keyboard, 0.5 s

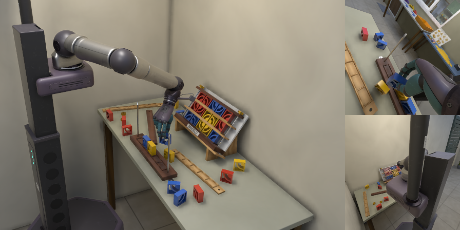R -5 814 1406, -2 100 -3, -45 -3 -89, 18, tips 15 31 124, 23 64 125, 6 64 125, -10 42 56, -22 41 51. Base. Camera 960, 2 45 89, 100 -4 0

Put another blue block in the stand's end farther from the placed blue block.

> a5 f32 s56 e21 x15
